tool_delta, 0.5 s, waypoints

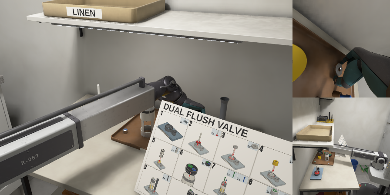R 204 639 1006, 22 90 -38, 87 0 50, 23, tips 15 18 122, 15 76 123, 6 36 87, -9 31 78, -18 32 70. Base. Camera 661, -1 44 90, 100 1 0

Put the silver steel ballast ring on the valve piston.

R502499504500500500481t500509500i500499500m500500500r500500500l500500500 B500500500
